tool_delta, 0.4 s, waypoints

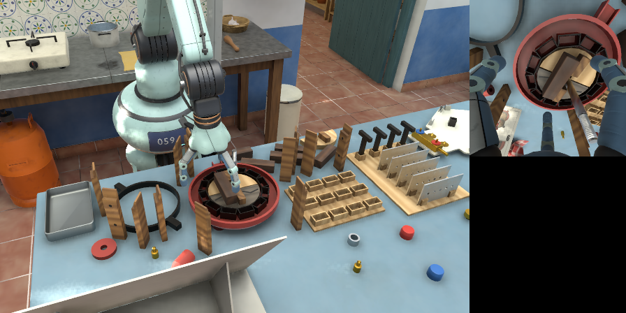R -48 576 712, 6 100 2, 96 -6 29, 130, tips 0 -73 147, 64 37 146, -64 36 147. Base. Camera 687, 0 59 81, 100 -1 0

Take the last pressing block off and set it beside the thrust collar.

R495494512501500492499i499500500m501500500 B500500500
